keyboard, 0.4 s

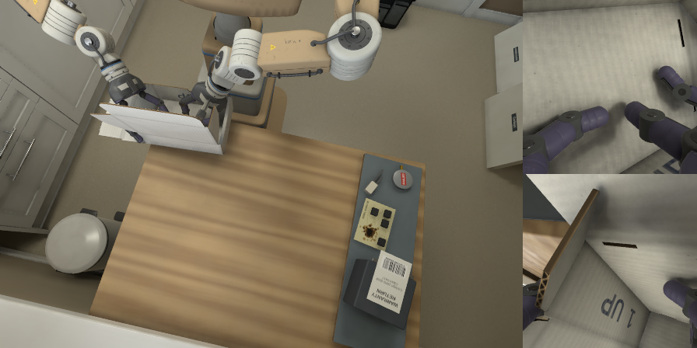R -272 682 329, 43 62 -65, 58 37 73, 83, tips 0 -48 146, 0 52 146. L -166 701 370, -53 84 -13, -82 -47 32, 12, tips 0 20 146, 0 -9 141. Base. Camera 1547, 4 96 28, 100 -5 0

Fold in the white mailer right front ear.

R> a2 r10 s1 thumb 0 -8 0 index 0 -2 -1 L> f1 s1 z25 index 0 -14 4
